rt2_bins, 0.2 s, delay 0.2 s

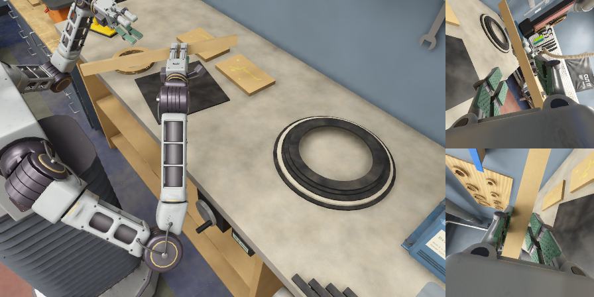R 567 -103 271, 61 79 -4, -1 -4 -100, 35. L 507 92 293, 20 -97 -17, -17 -20 96, 65. Camera 109 -891 861, 41 51 -76, 78 -63 0

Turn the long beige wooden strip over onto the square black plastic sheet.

0 130 147 128 139 125 138 199 129 124 127 126 137 128 109
